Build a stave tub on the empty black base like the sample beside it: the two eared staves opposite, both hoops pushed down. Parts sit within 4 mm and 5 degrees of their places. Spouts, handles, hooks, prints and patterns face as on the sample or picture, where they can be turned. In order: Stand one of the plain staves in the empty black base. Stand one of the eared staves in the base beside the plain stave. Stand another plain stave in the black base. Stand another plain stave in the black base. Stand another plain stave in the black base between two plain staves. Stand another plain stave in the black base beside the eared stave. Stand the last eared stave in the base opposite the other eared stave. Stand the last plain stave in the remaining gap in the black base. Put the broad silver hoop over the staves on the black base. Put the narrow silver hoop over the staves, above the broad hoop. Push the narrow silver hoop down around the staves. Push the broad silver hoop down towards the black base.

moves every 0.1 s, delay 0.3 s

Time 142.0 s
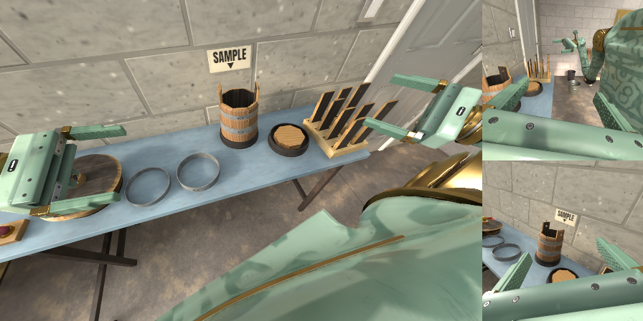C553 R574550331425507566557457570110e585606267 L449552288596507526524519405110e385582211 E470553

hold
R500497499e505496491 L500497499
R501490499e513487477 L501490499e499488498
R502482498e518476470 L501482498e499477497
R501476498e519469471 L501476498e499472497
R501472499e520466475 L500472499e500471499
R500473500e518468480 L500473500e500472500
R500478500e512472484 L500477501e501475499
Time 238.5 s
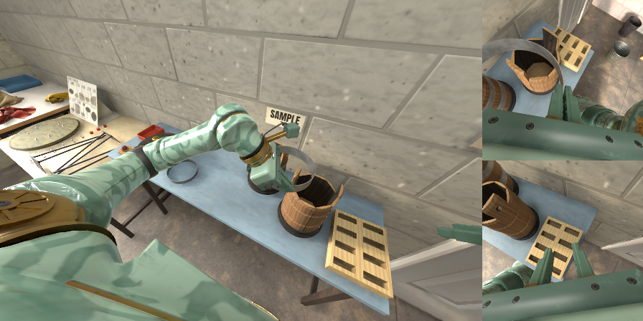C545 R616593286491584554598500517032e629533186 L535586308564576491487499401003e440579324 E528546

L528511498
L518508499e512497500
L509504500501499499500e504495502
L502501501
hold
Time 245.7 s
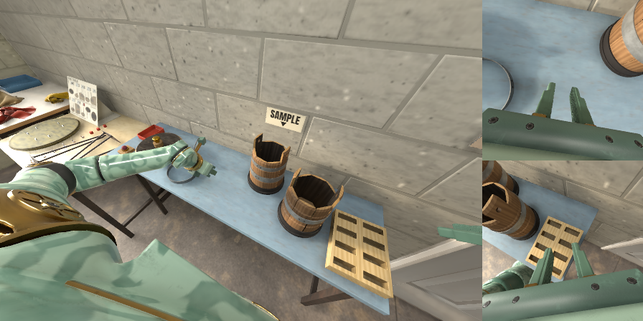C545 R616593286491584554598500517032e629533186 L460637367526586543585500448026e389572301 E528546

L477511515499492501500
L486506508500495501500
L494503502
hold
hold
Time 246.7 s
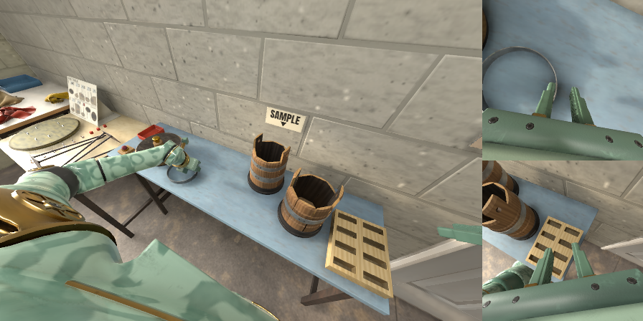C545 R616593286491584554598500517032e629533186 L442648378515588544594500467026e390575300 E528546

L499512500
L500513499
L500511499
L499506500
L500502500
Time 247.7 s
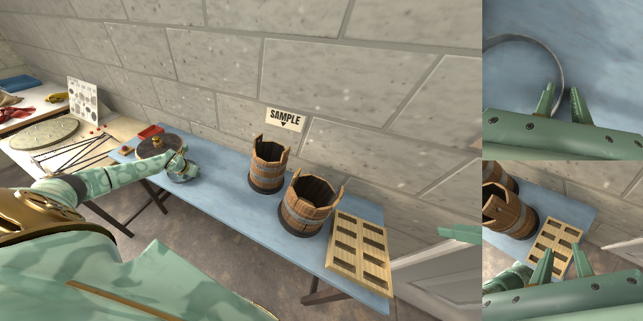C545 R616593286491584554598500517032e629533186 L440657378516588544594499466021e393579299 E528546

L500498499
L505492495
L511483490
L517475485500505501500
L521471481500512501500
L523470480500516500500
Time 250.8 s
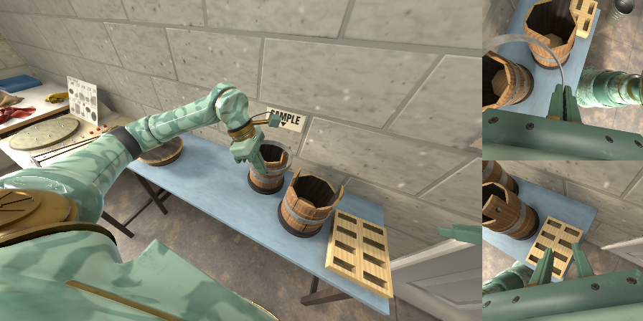C545 R616593286491584554598500517032e629533186 L518591325542588479456500410002e429565329 E528546

L535504483500518499500
L532505484501517499500e540500498
L526505488501513499500
L518504492500509499500
L508502496
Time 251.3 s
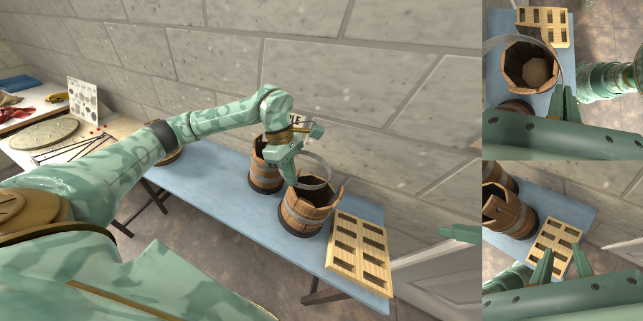C545 R616593286491584554598500517032e629533186 L538592316532588466428499430002e452563331 E528546

L502500499
L499500500501500499500
hold
hold
hold
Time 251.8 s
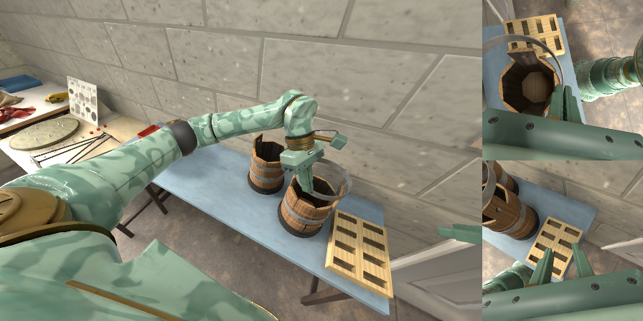C545 R616593286491584554598500517032e629533186 L544594313529588462421500439002e458562330 E528546

L499500499
L498502499501500499500
L497504499502500498500
L497504499
L497504499501500499500
L497504499
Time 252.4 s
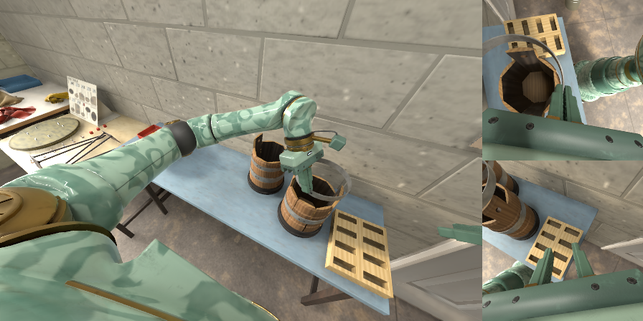C545 R616593286491584554598500517032e629533186 L544595313529588464421501439002e457563330 E528546

L498505499
L499505499
L500505500
L500504500
L500504500
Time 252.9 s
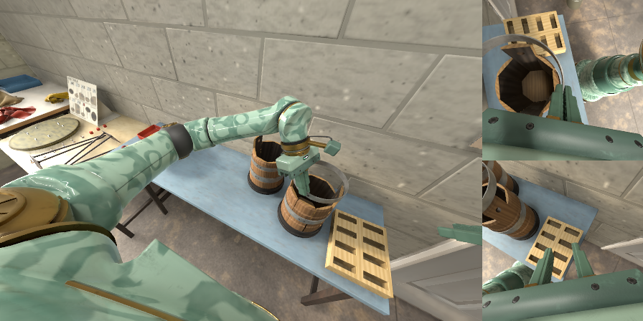C545 R616593286491584554598500517032e629533186 L543598312530589465421503439002e455565330 E528546

L499505499
L499505499
L500505500
L500505500
L500506500
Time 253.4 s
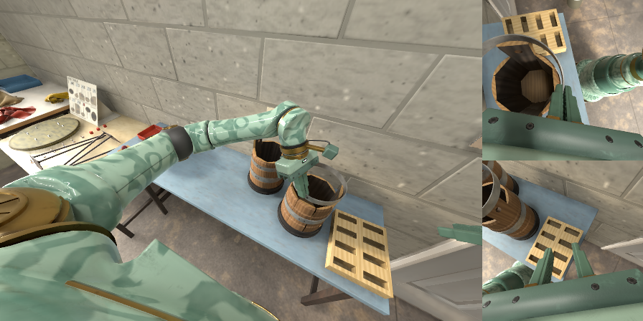C545 R616593286491584554598500517032e629533186 L542600312531588465421503439002e455567329 E528546

L499505500
L499505500
L500505500
L500505500
L500505499
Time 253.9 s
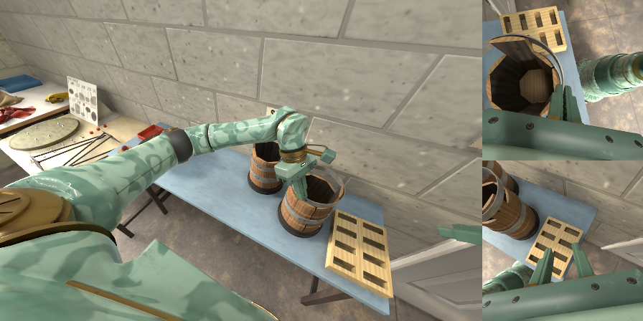C545 R616593286491584554598500517032e629533186 L543603313531588465421503439002e454568329 E528546

L500505500
L500505500
L499505500
L499505499
L499505499
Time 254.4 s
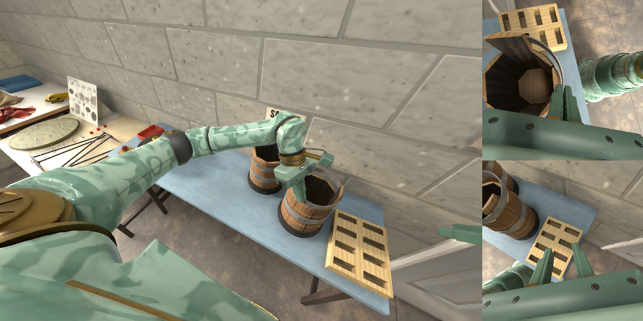C545 R616593286491584554598500517032e629533186 L543606313531588465421503439002e455569328 E528546

L500505500
L500505500
hold
hold
hold
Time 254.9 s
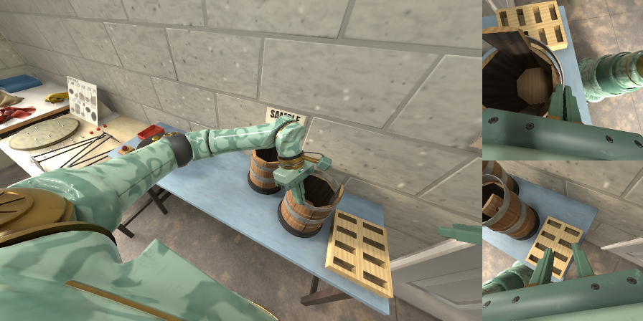C545 R616593286491584554598500517032e629533186 L543609313530589465421503439002e454571328 E528546

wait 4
R493501507499493500500 L499499500500500500524
R485504514498486500500 L499497500
R482505519498483500500 L500492500500499500500
R481505519499482499500e502492530 L500486500500498500500
R481504518499481499500e500490532 L500482500500494500500
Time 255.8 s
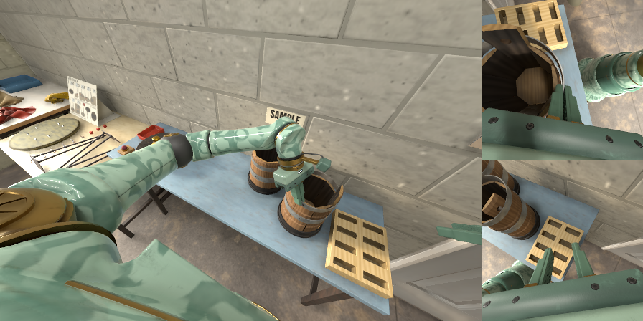C545 R614593288487584552597500524032e630532191 L542610313530589465421503439025e454571328 E528546

R481505518498481499500e500494533 L499481501500489501500
R482505518498482499500e499499531 L498483503500486501500
R481505518499482499500e498500532 L497482506500485501500
R482505517499482499500e496499532 L495484507500486501500
R482504518499482499540 L493485508501486501540
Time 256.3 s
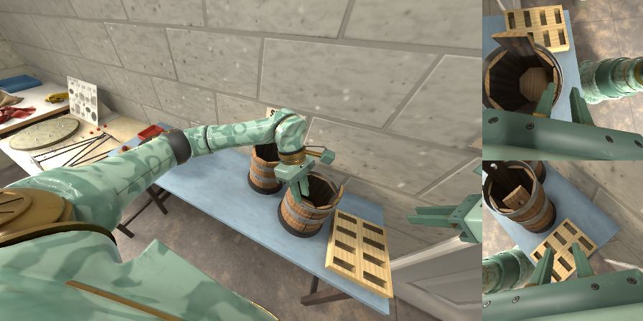C545 R605597298472586542583500555032e630529208 L543602313534589469429502430026e453568329 E528546

R482504518499482499540 L492489511500486501540
R482505518499482499532 L491493513500486501535
R482505518499482499500 L490499513500486501500
R482505517499482498500 L490504514500486501500e488506497
R482504517500482498500 L492508513500486501500e490509496
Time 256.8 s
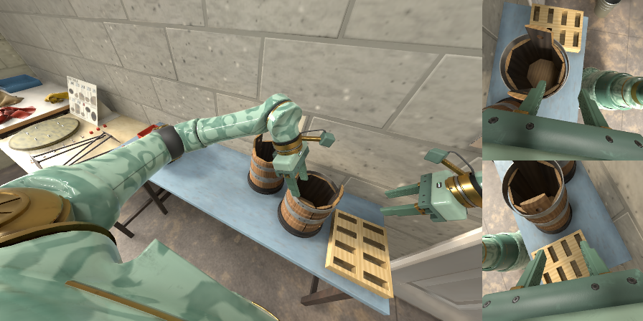C545 R595599308462588528560500580075e626529226 L539594318539589479450502413067e448566330 E528546

R483504518500482498500 L494512512500486501500
R483506518500482498500 L498515510500486501500
R484505518500483498500 L501515508500486501500
R485504515500484499500 L504515505500487501500
R487502512500487499500 L505512502500489501500
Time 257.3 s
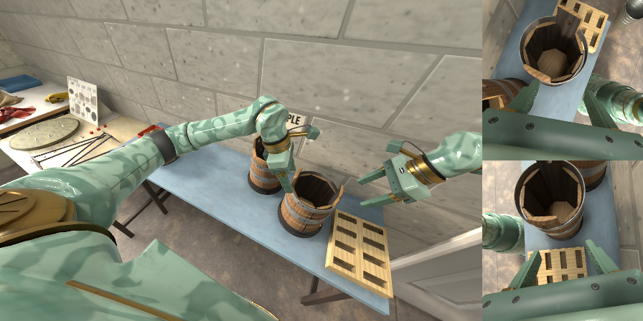C545 R586603317458590513530500595075e617532244 L535598325542590490474501403076e443570329 E528546

R493501507500493499500 L503507500500494500500
R498501502
L500499500500500500500
R500499499501500500500
hold
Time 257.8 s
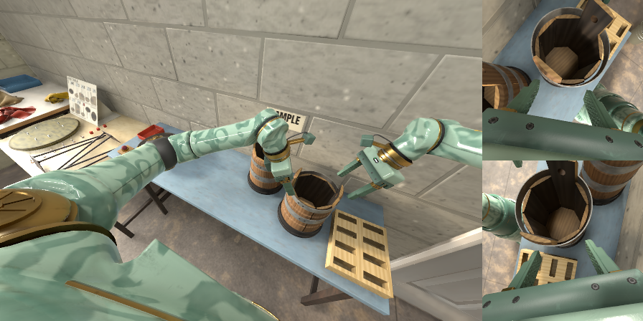C545 R580604324458591503508500600075e610534253 L537604327542591497492500400076e444574327 E528546

hold
R496501498 L502501498
R493504497501500499500 L504504498
R492506498 L507506498
R493508500 L508508498
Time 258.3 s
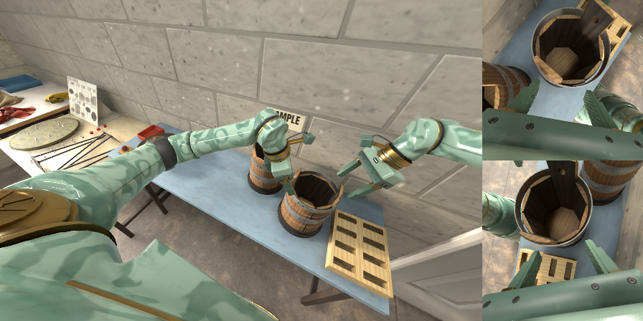C545 R579605324458591504508500600075e611534253 L537604327542591497492500400076e444574327 E528546

R495510501 L505510499
R499511500 L500511500
R500512499 L498512499
R500517499 L498517498
R501522500 L499522499
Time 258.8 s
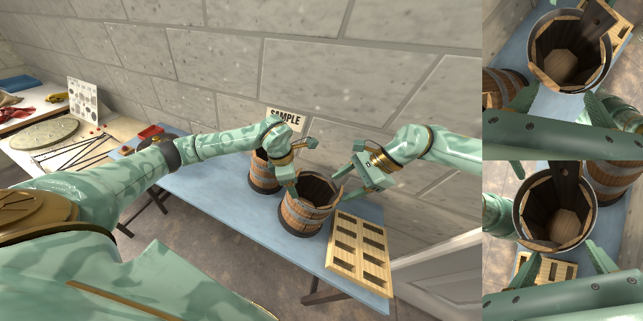C545 R576608324458591505508499600075e610536254 L540608327543590497492501400076e446575326 E528546

R501527501 L499526499
R500532500 L499531498
R501537501 L500535498
R503503505499500500500 L503503505499500500500
R504503505500500500500 L503503505498500501500
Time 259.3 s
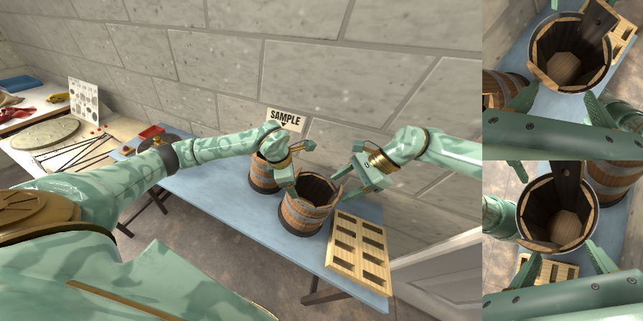C545 R577609325456590503508501600074e610538257 L541609329547588502492507401077e446578327 E528546

hold
hold
hold
hold
R502503502
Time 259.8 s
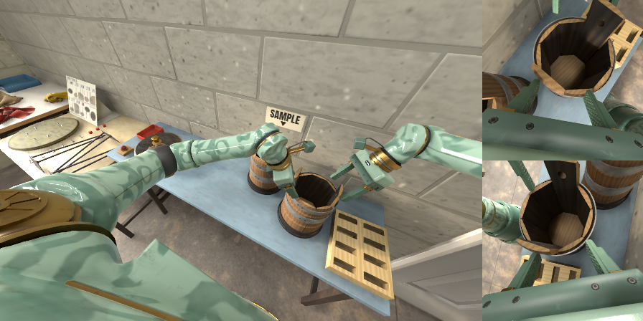C545 R576609324453588500509504600075e609538255 L541610328549587504492508401076e444578325 E528546

R501501500
hold
R500500500
R501500500 L499500500
R505500500501500497500 L495499500498500502500
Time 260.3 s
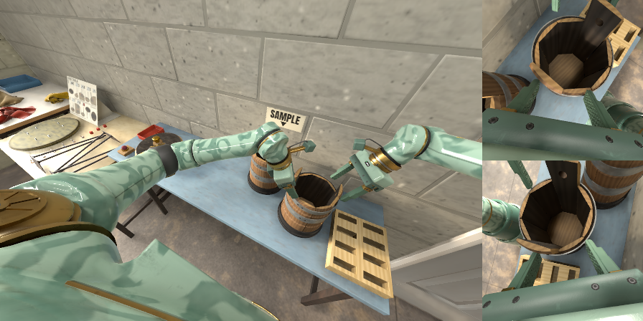C545 R576609324454589502509503600075e609538255 L541610328548588503492507401076e444577325 E528546

R509499500502499496500 L490498499496500504500
R508495499502499497500 L491495498496500505500
R506493499502500497500 L493492497496500504500
R504491498501500498500 L495489497
R501490498 L496488497
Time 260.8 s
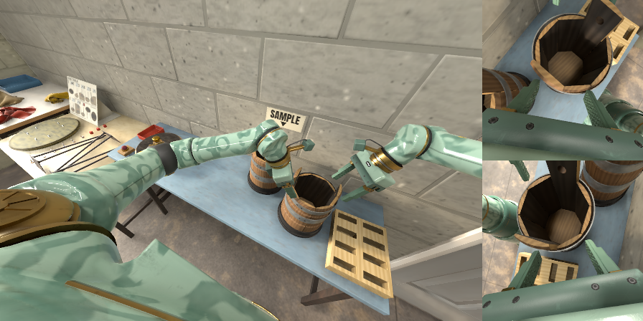C545 R578608324457590503508500600075e610536254 L539609328545590499492503400076e444575326 E528546

R500493499 L498492498
hold
hold
L500500499
hold
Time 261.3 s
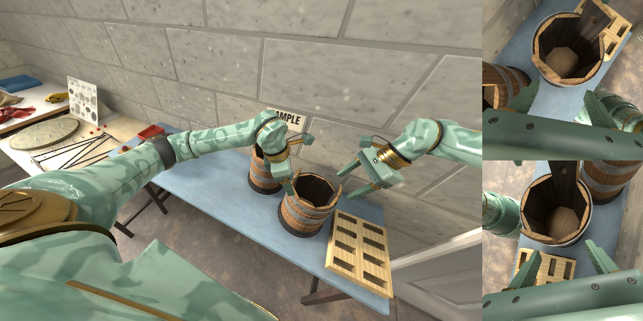C545 R580605324459591504508499600075e611534253 L537604327542591497492500400076e443573327 E528546

hold
hold
R499500500
hold
hold
hold
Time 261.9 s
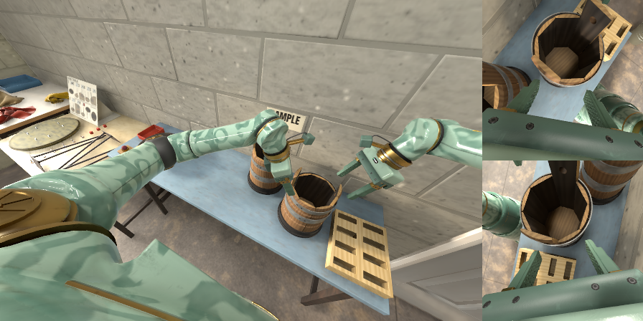C545 R579605324459591504508499600075e611534253 L537605327542591497492500400076e443573327 E528546

R497502498 L502501500
R494503497 L504503499
R492505498 L507505499500500501500
R492507500 L507507499
R496510500 L504510499
R499512500 L500512499
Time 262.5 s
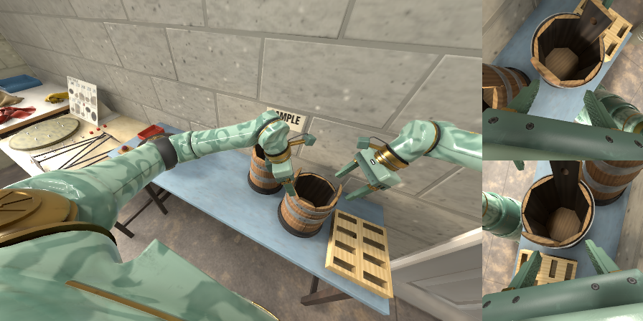C545 R577606323459591504508499600075e611534253 L539606327542591497492500400076e445573327 E528546

R500512500 L499512499
R501512500 L498517499
R501513500 L500515500
R500512500 L500512500
R498513499 L501512499
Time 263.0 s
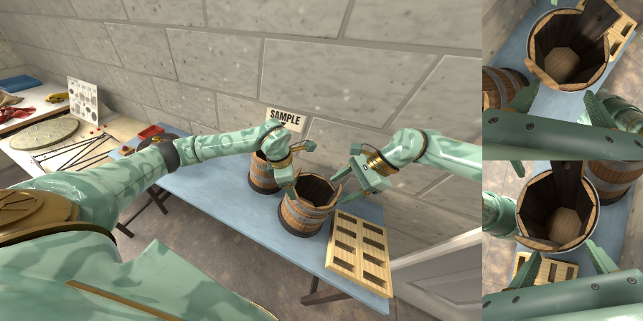C545 R576612324459591504508499600075e610538254 L540612327542591497492500400076e446576326 E528546

R497514499 L503512499
R497513499 L503511499
R497510500 L502509499
R497508500 L502508499
L501508499
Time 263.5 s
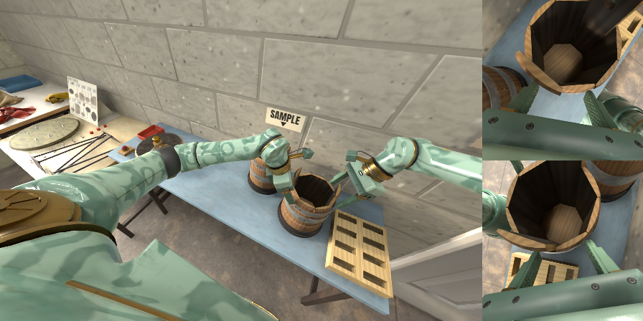C545 R577618324459591504508499600075e609542255 L540618327541591497492500400076e446579324 E528546

R502504499 L496504500
R507501499 L491500500e492502498
R510501499 L491501500
R506502498 L495501500
R500505498500500500500 L499505499
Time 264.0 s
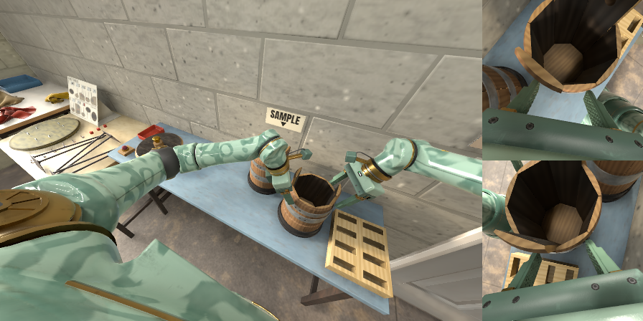C545 R578619323459591504507499600075e609542255 L538618327542591497492500400076e444580324 E528546

R496506500 L503506499
R494505501 L506506499
R494505501 L506505499
R495510500 L504509499
R496516500 L502515500
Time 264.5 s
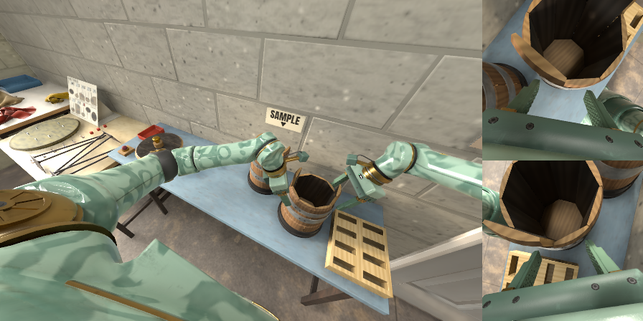C545 R578621323459591504508499600075e609544255 L538621327541591497492500400076e444581323 E528546

R497520500 L502519500
R497521500 L502520500
R498520500 L501519500
R498518500 L501518500
R498515500 L501515500
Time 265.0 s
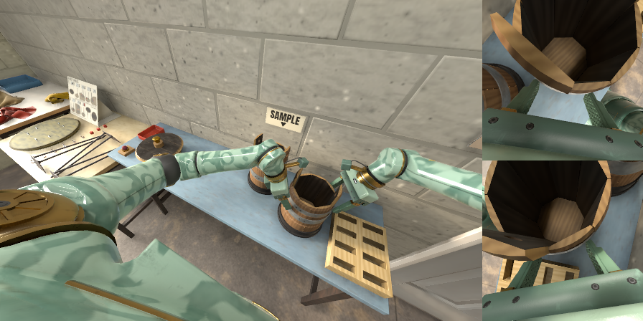C545 R577628324459591504508499600075e607548256 L539628327541591497492500400076e445584321 E528546

R498511500 L501511500
R498508500 L501508500
R498509500 L501509500
hold
hold
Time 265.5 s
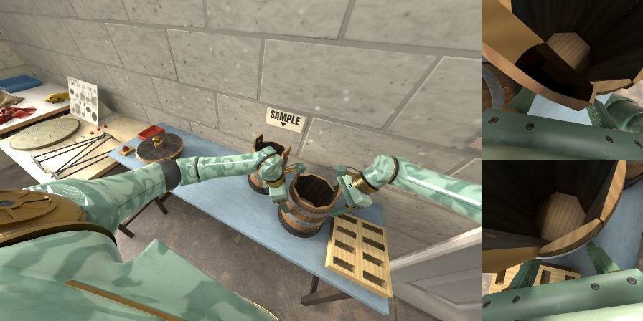C545 R578633324459591504508499600076e606552258 L539633328542591497492501400076e445586320 E528546

R502503500 L497504500
R507497499500500501500 L493497500500500500500
R512488499500501504500 L487488501500499497500
R514476498501501509500 L484477501499499492500
R518469497502500513500 L480470500499500487500
R522465498502500515500 L477465502499501485500
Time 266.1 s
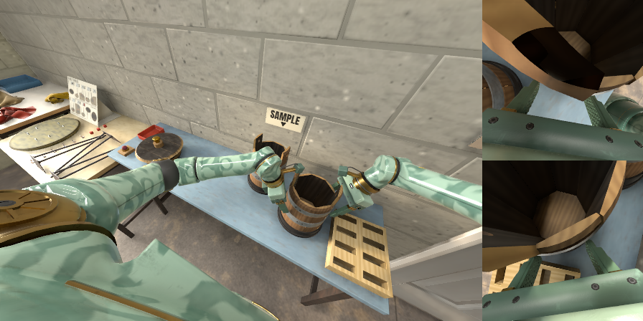C545 R579632323457590503507500600075e607551255 L537632327543590497492500400076e440586319 E528546

R522466498501500515500 L477465502498500485500
R519469498501499514500 L480469502498500486500
R516475498501500511500 L484475501499500489500e473499490
R511482499500500508500 L489482501499500493500
R505491499 L495491500499500496500
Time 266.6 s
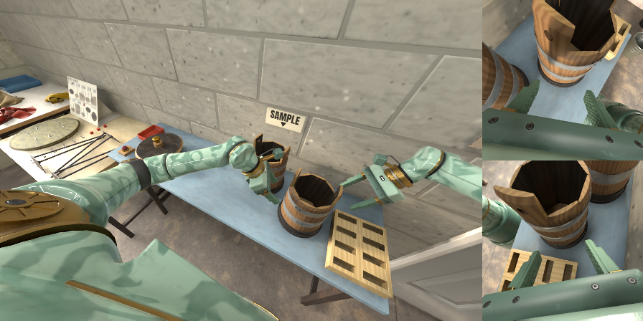C545 R590616322437577505508499600075e610550253 L526616328563577495493500400076e419584316 E528546

R501497500
R500500500500500500500
hold
hold
hold
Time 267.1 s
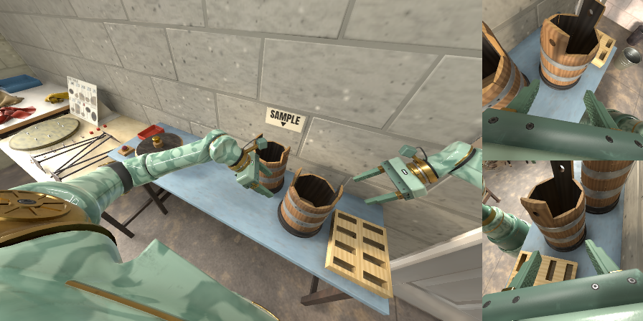C545 R594609322430571506508500600075e609550254 L522609328570571495493500400076e415583313 E528546

hold
hold
hold
hold
hold
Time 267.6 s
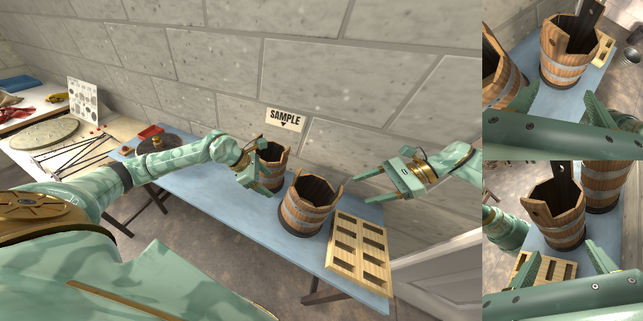C545 R594609322430571506508500600075e609550254 L522609328570571495493500400076e415583313 E528546

hold
hold
hold
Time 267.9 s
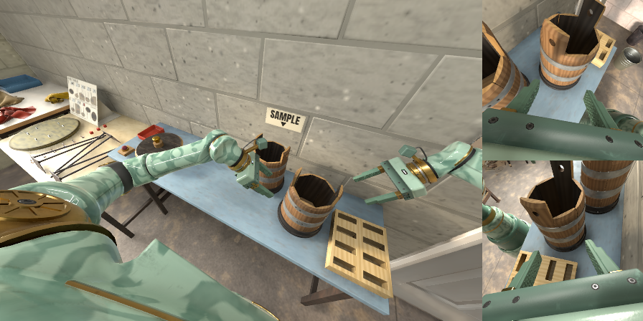C545 R594609322430571506508500600075e609550254 L522609328570571495493500400076e415583313 E528546

hold
hold
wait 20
R500499499
done
